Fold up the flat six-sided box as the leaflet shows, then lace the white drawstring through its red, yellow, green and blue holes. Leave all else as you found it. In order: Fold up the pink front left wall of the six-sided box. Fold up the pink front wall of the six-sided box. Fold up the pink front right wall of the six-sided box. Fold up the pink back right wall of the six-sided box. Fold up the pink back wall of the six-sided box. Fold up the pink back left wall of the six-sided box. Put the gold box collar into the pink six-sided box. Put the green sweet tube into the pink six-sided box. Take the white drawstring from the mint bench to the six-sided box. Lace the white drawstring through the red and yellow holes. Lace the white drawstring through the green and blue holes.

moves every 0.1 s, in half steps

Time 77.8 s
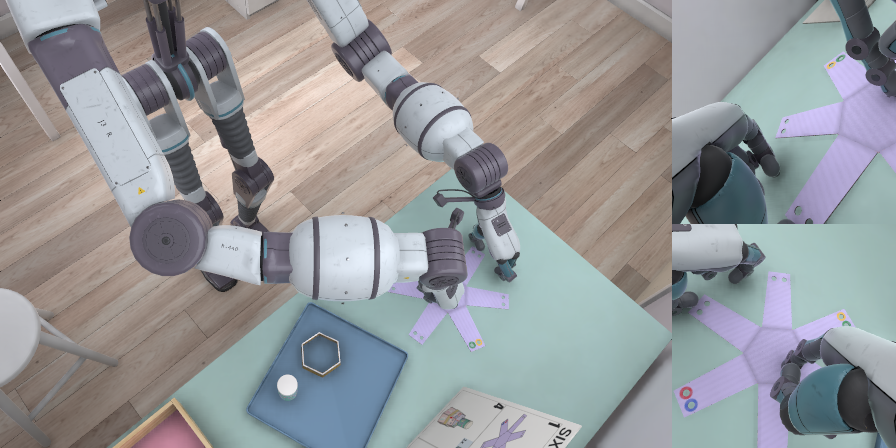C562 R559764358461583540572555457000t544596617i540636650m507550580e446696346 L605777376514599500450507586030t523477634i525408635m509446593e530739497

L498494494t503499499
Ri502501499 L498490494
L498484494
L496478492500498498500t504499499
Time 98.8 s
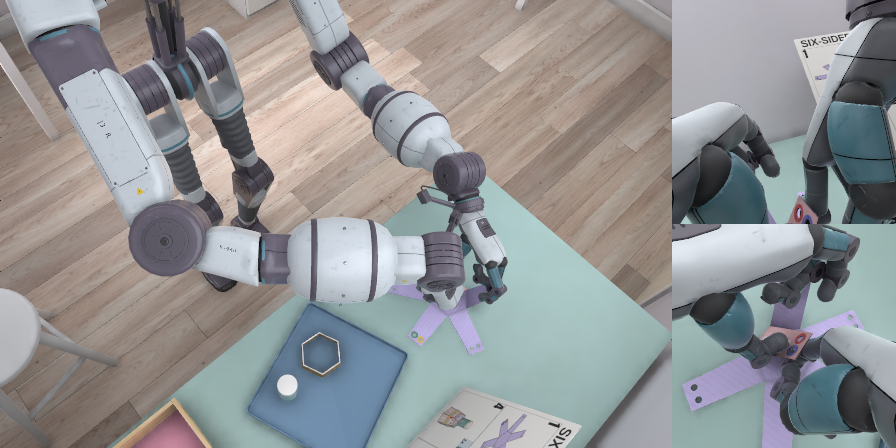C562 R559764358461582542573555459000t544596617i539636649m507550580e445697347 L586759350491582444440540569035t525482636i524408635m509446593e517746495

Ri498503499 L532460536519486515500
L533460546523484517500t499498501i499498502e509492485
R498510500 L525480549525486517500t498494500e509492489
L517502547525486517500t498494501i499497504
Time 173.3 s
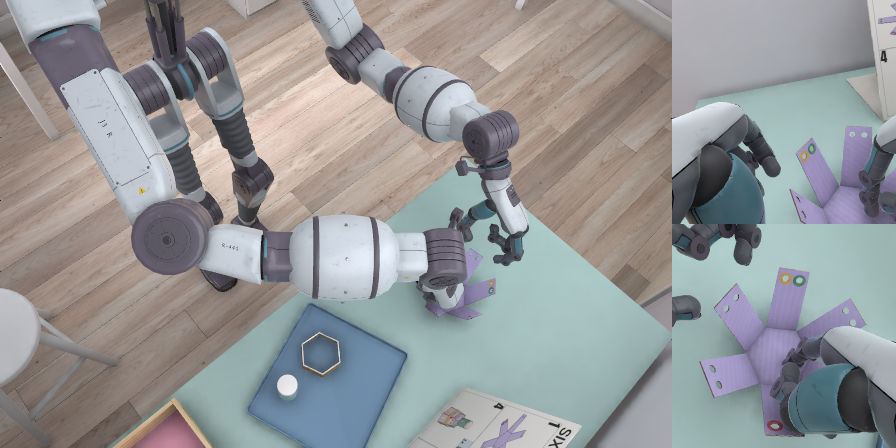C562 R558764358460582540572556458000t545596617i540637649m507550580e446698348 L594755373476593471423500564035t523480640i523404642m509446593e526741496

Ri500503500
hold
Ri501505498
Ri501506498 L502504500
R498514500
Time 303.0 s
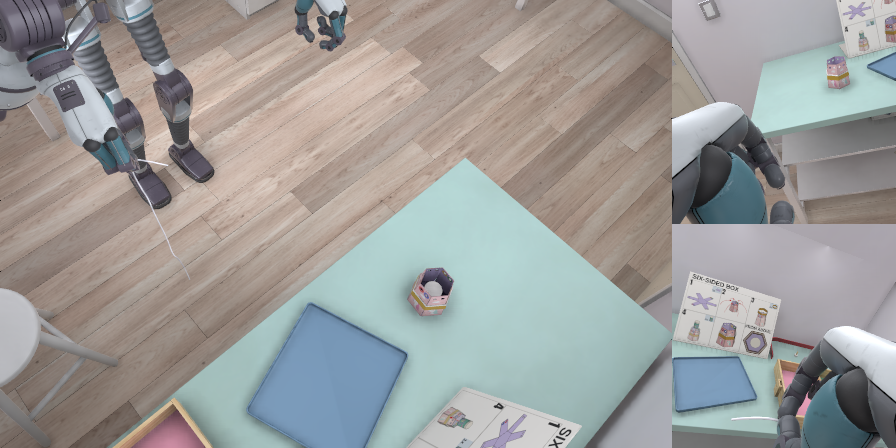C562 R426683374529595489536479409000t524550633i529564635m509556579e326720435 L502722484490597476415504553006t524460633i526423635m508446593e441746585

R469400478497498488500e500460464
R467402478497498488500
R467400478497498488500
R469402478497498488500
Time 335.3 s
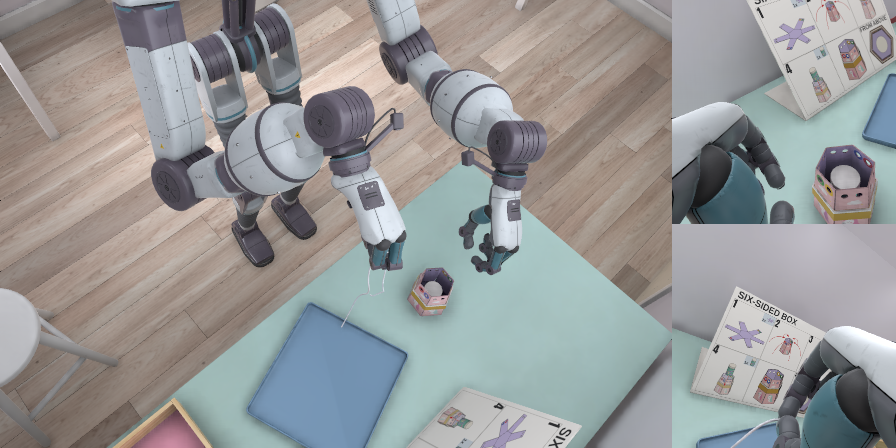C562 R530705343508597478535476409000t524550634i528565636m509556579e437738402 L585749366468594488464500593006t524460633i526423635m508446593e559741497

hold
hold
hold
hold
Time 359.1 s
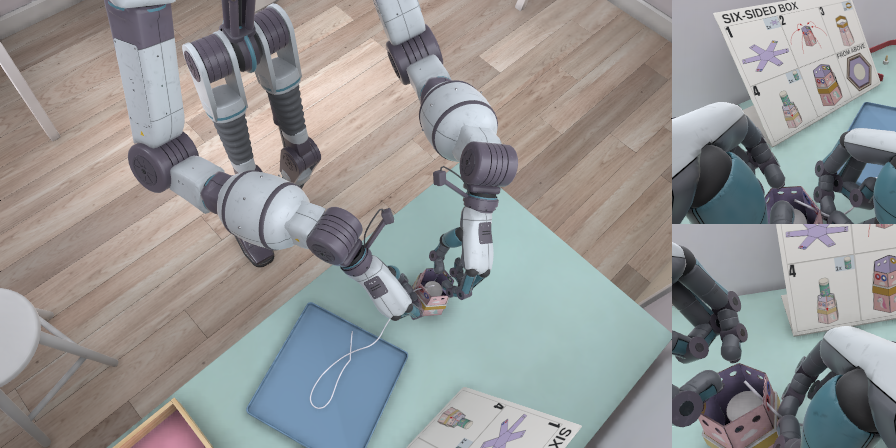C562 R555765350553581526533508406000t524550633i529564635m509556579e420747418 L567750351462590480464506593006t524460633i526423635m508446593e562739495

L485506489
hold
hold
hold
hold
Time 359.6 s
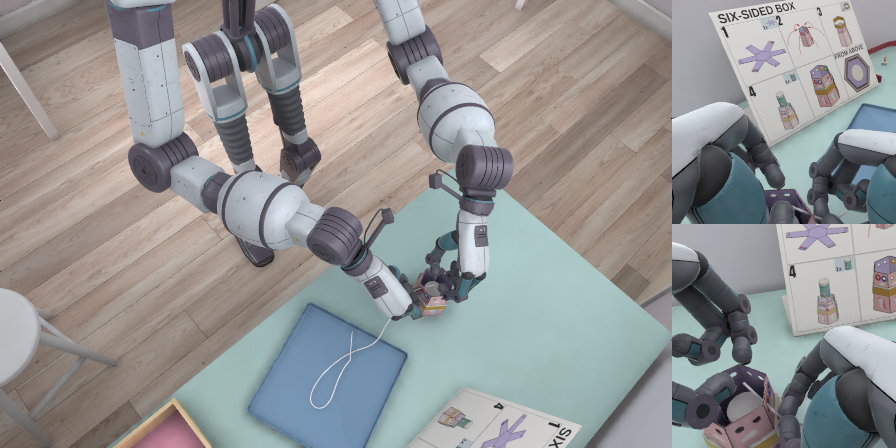C562 R555765350553581526533508406000t524550633i529564635m509556579e420747418 L566750351462590479464506593006t524460633i526423635m508446593e562738495

hold
L496510500498500502500
L492520500
L490526499
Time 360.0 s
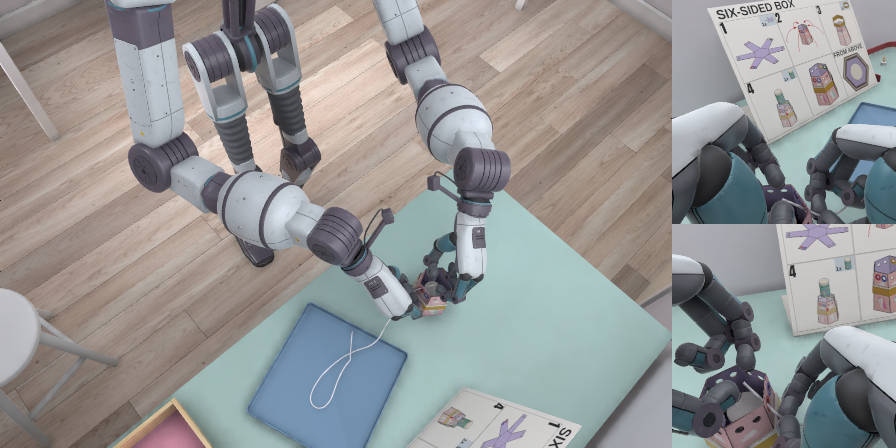C562 R555765350553581526533508406000t524550633i529564635m509556579e420747418 L565753351461589478464507593006t524460633i526423635m508446593e561739495

L492520496
hold
hold
L500500500t500499500i500502500
Lt500496500i501505500
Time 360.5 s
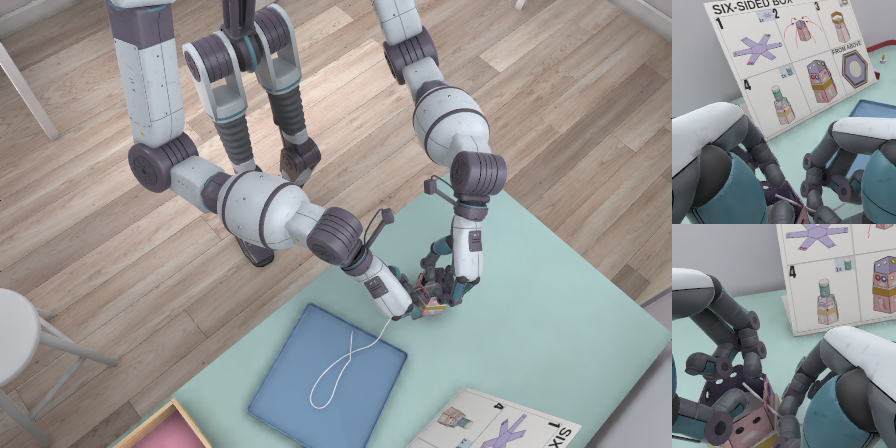C562 R555765350553581526533508406000t524550633i529564635m509556579e420747418 L564755350461589478464507593005t524460633i526423635m508446593e560740496

hold
Lt500496500i501505500
Lt500497500i500505500
Lt500497500i500505500
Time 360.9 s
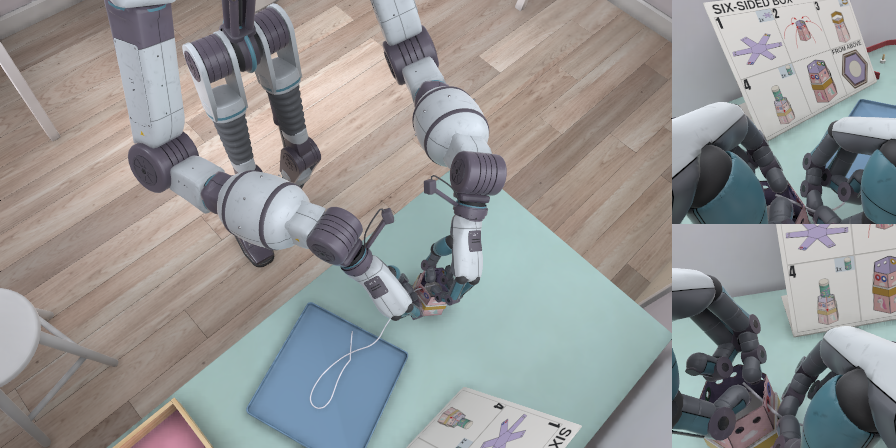C562 R555765350553581526533508406000t524550633i529564635m509556579e420747418 L564755350461589478464507593000t524456633i527430636m508446593e560740495

Lt500497500i500505500
Lt500496500
Lt500496500
Lt500496500i501504499
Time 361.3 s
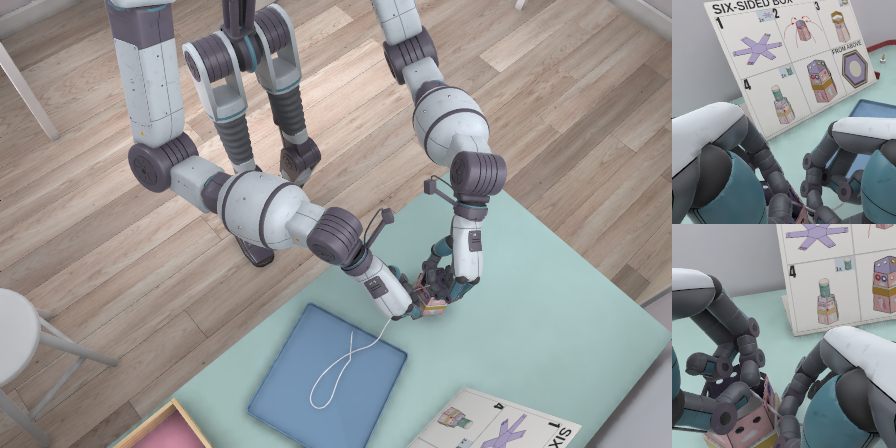C562 R555765350553581526533508406000t524550633i529564635m509556579e420747418 L564755350461589478464507593000t524452633i528434636m508446593e560740495

Lt500496500i501505499
Lt500495500
Lt500498498i500502498
Lt500494496i501505496m500500497
L502500500t500493495i501508495m500501496
L502498502
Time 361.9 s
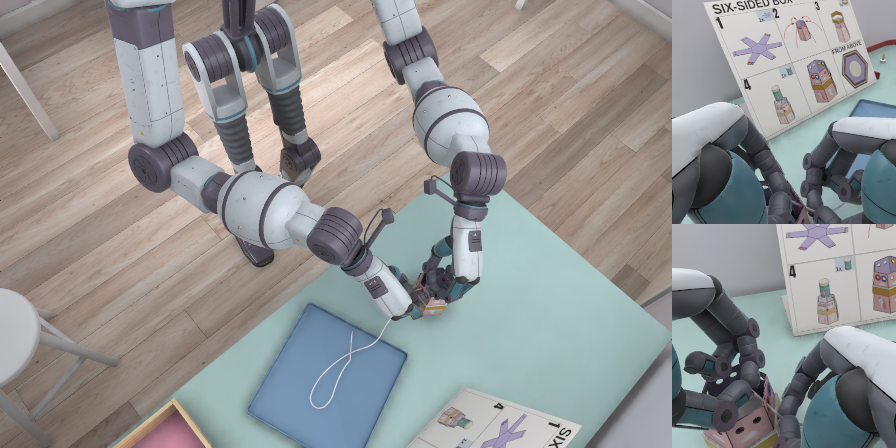C562 R555765350553581526533508406000t524550633i529564635m509556579e420747418 L564755350461589478464507593000t524451634i528435636m509446591e560740495

L504496502m500500496
L500500500t501492496m500500496
L498502498m500500496
Lm500500496
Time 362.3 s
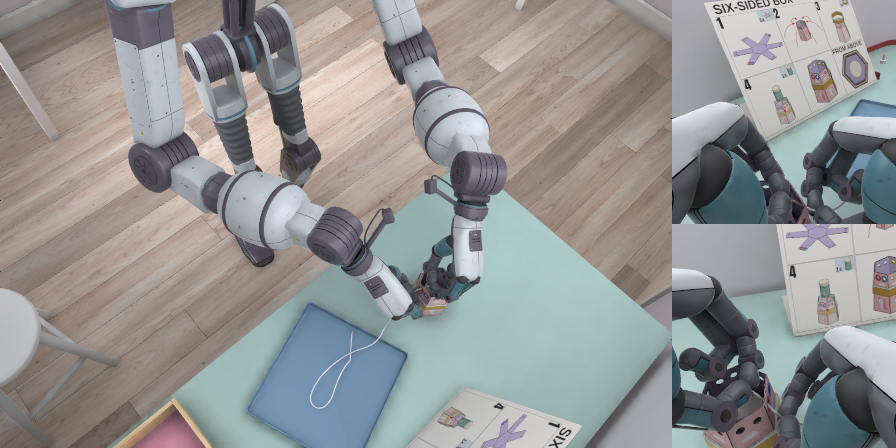C562 R555765350553581526533508406000t524550633i529564635m509556579e421747418 L564755350461589478463507593000t525451634i528436636m509446586e560740496

Lm500500496
Lm500500496
Lm500500496
Rt501508496i500493496m500500501 Lm500499497
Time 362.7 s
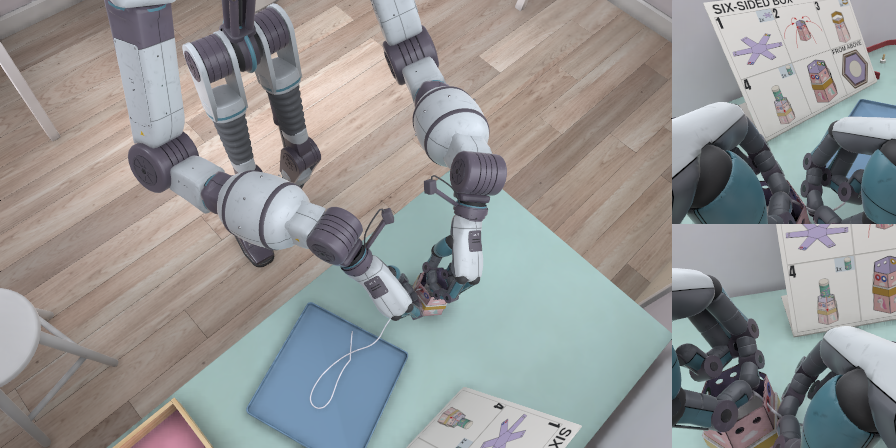C562 R555765350553581526533508406000t524550633i529564635m509556579e420747418 L564755350461589478464507593000t525451634i528436636m509446581e560740496

Rt501501498i500500498m500499505
Rt500492500i498510500m500499510 Lm500498499
Rt500489501i498513501m500499507 Lt501491496i502508495
Rt500488501i497513501m500501508
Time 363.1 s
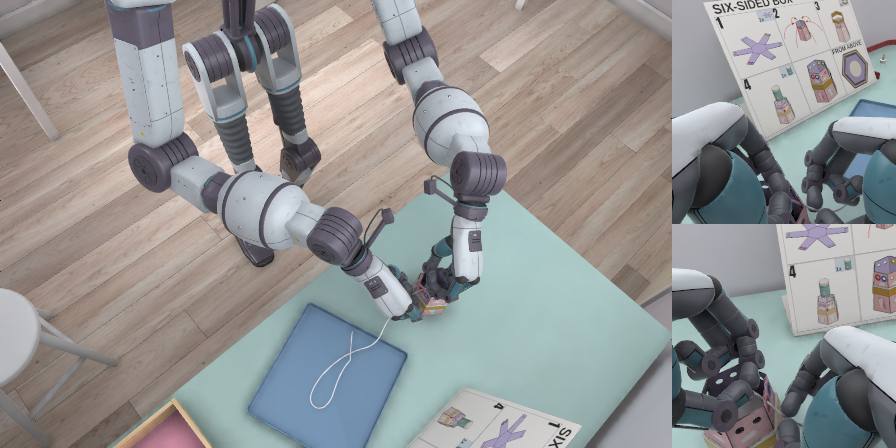C562 R555765350553581526533508406000t524544633i527572634m509555587e420747418 L564755350461589478464507593000t525451634i528436636m509444579e560740496

Rt500494501i499506501m500499505
Rm500499504
Rm500500502 Lt500491495i501509495
R496496496t500501500i500499500
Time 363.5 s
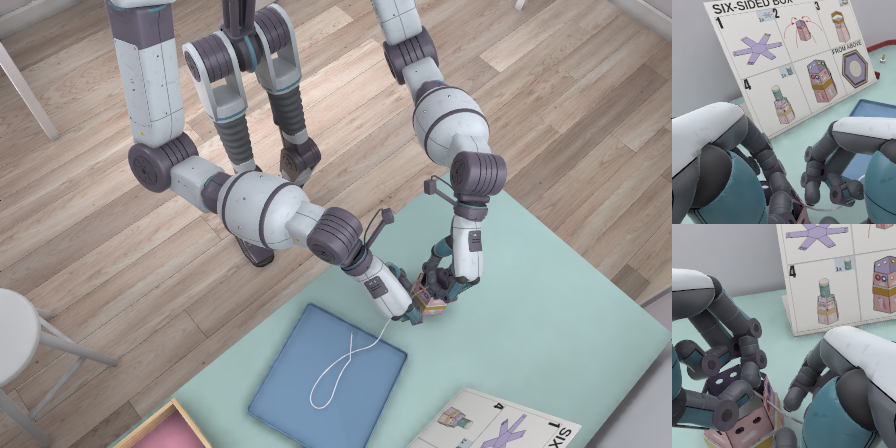C562 R555765350553581526533508406008t524538634i526578635m509554592e420747418 L564755350461589478464507593000t525450634i529435636m509444579e560740496

R487490491
R483478487 L504496504500496502500
R489468491502498496500 L511490511498488508500
R498458496504494494500 L515484519497482512500
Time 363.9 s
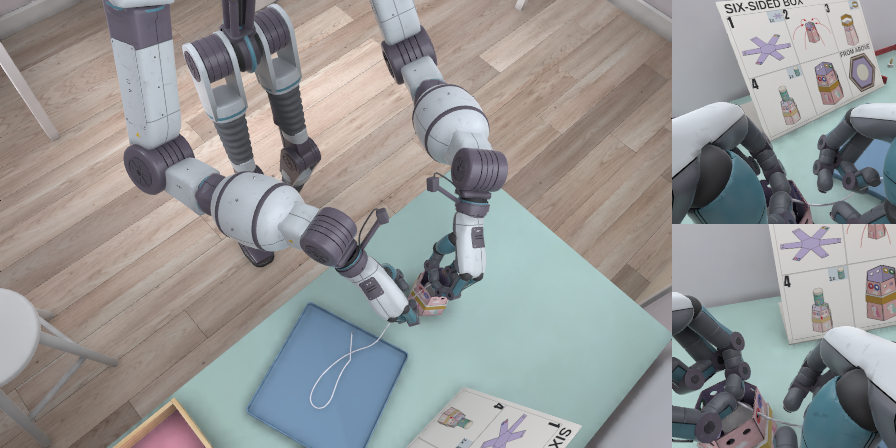C562 R553759347554580527534508407007t524539633i526578635m509555593e419746416 L566753352459588475458506591000t525450634i529436636m509444579e559741497

R504454500504492492500 L519484523497480514500
R512452501504494492500 L524484525497480514500
R520456507506494492500 L530486526499482514500
R529464516504494494500 L534488530499484512500
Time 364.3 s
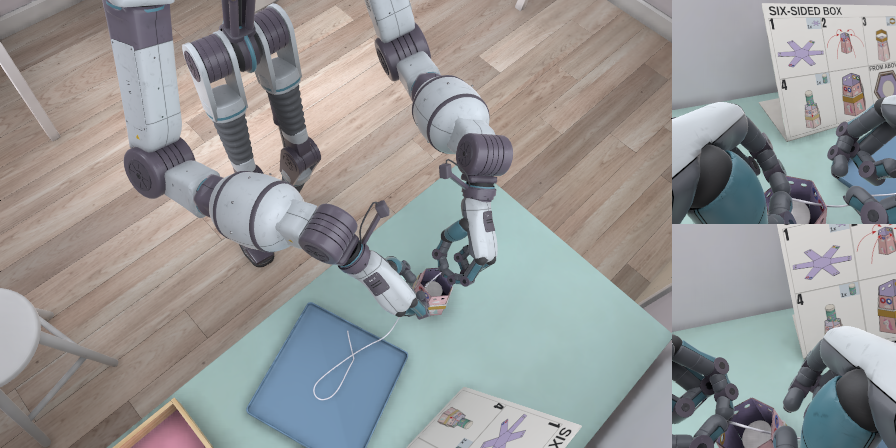C562 R556749349557576532539509409007t524539633i526578635m509555593e420744412 L571749357454583467445502584000t525450634i529436636m509444579e556743502

R535476524 L538490532499484512500
R540488530 L536492532499484512500
R542490530 L536490532497484512500
R542492530 L536492530497484512500
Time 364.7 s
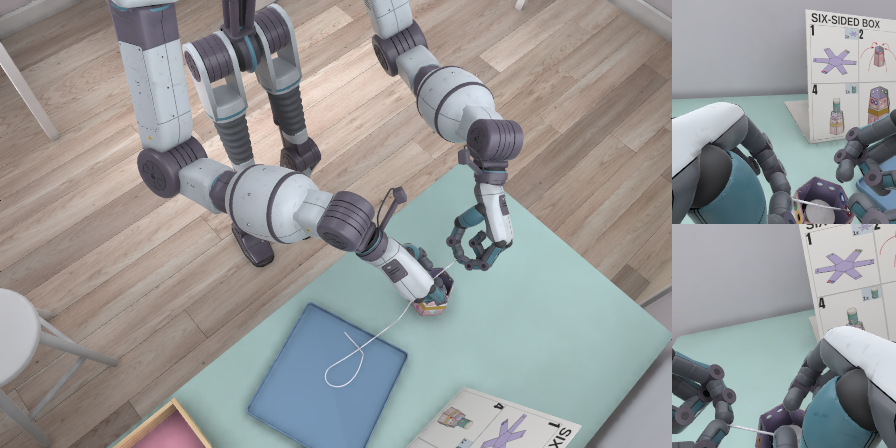C562 R565746355557575533540509409007t524539633i526578635m509555593e426745413 L579747363451577460435498576000t525450634i529436636m509444579e555745507

R540494528 L534494530499484510500
R531494522 L525494523500488508500
R517498511 L513496511500494504500
hold
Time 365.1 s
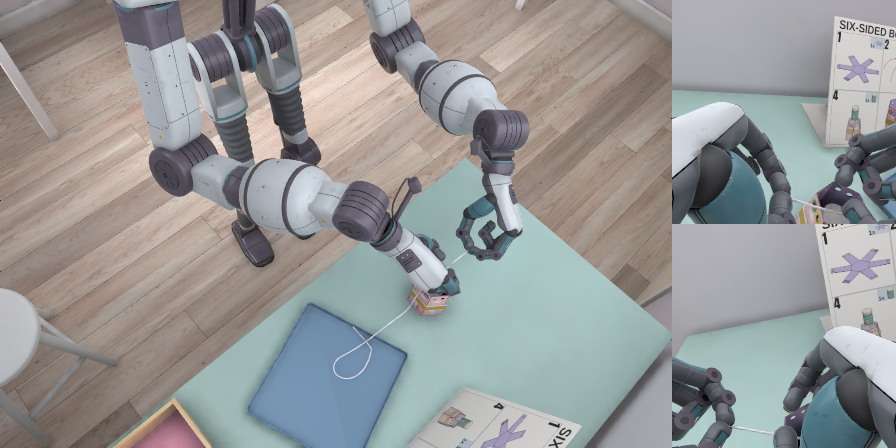C562 R570746359557575533540509409007t524539633i526578635m509555593e432745415 L583746367450575456430495572000t525450634i529436636m509444579e553746511

hold
hold
hold
hold
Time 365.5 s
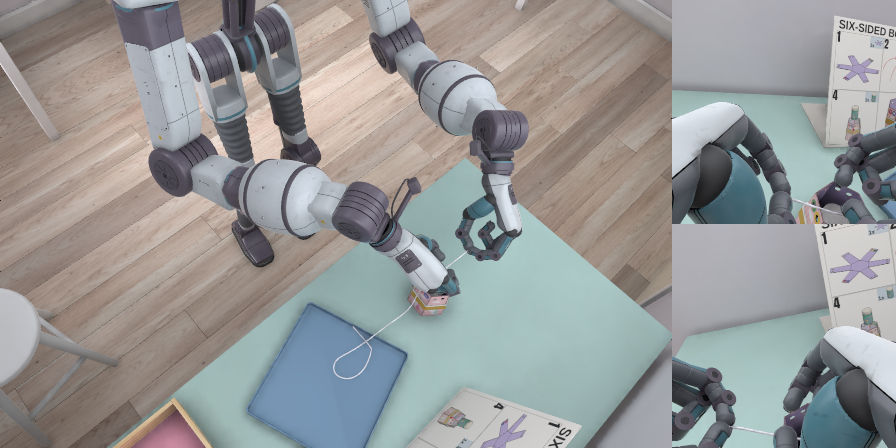C562 R570746358557575533540509409007t524539633i526578635m509555593e432745415 L583746367450575456430495572000t525450634i529436636m509444579e553746511

R509510510e500502504
R519520517500500498500e496500496
R521524519e493496490
R517522515500502500500e493496490
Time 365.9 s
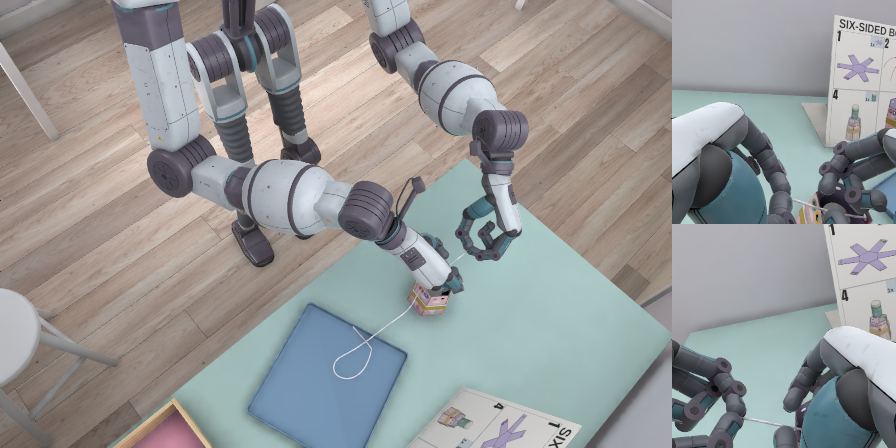C562 R573749361558575533540508409007t524539633i526578635m509555593e431745414 L583746367450575456430495572000t525450634i529436636m509444579e553746511

R515516511e500498496
R512518507e504502504
hold
hold
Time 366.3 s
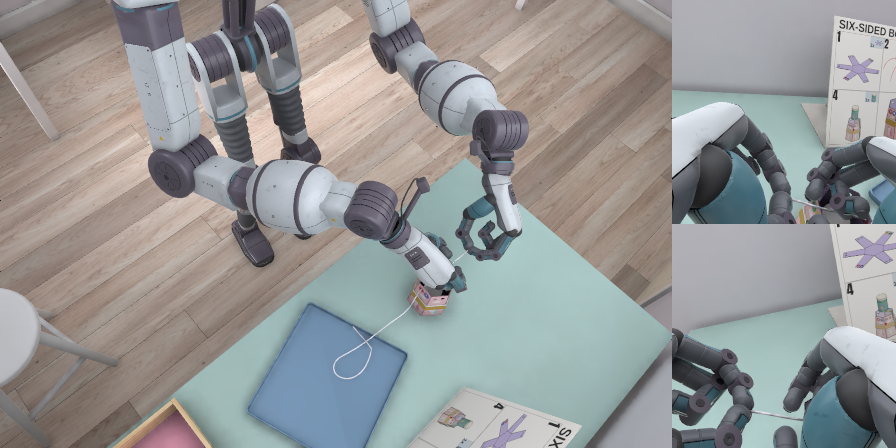C562 R576752363558575532540509409007t524539633i526578635m509555593e432745414 L583746367450575456430496572000t525450634i529436636m509444579e553746511

hold
Rt500503500i500496500
Rt500504500i500495500
Rt500504500i501495500
Rt500504500i501495500
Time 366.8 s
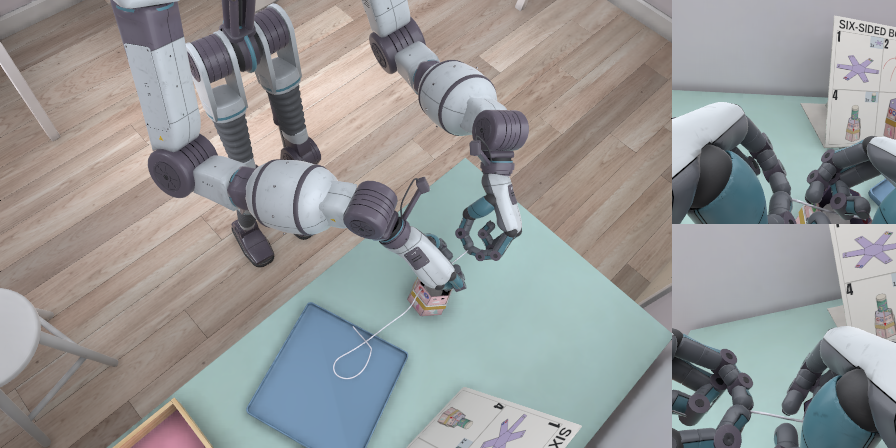C562 R576752363558575532540509409001t524542634i527573635m509555593e432745414 L583746367450575456430495572000t525450634i529436636m509444579e553746511

Ri501495500
Rt500503500i500495500
Rt500504500i500495500
Rt500504500
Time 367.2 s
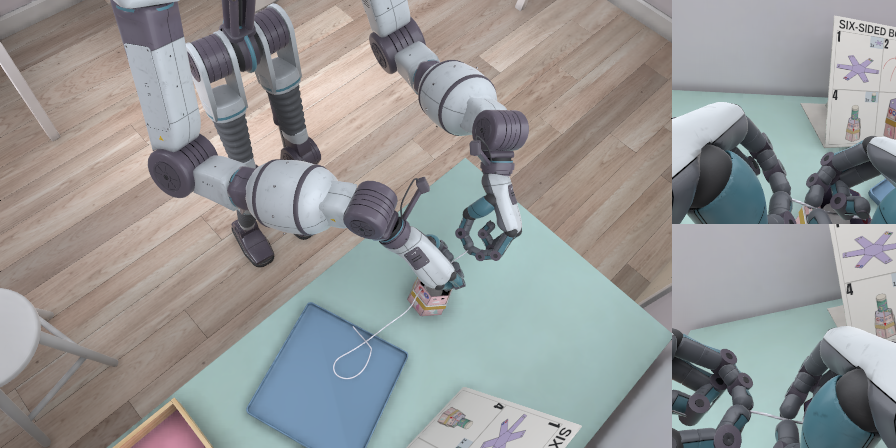C562 R576752363558575532540509409000t524546634i527567636m509555593e432745414 L583746367450575456430495572000t525450634i529436636m509444579e553746511

Rt500504499i501496499
Rt500505499i501495498
Rt500505499
hold
Rt500502499i500498499
Rt501504497i501495497m500500497 Lt500492495i500507495m500500501
